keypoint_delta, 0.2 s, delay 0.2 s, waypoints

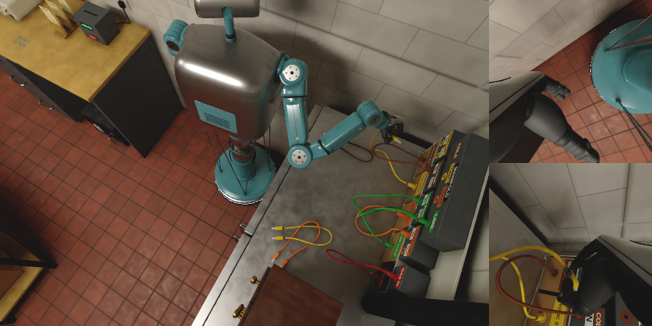R 536 1039 523, 36 81 -47, 80 -1 59, 4, tips 18 33 106, 19 59 108, 6 45 62. L -261 1625 961, -27 66 -70, -12 -75 -65, 96, tips 15 12 123, 21 -106 124, 4 -106 125. Base. Camera 2282, -4 92 39, 100 5 0

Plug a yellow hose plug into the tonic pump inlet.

R547502509534503531518503534t501512494i502487492m500500500 L501500501m500500500 B500501500
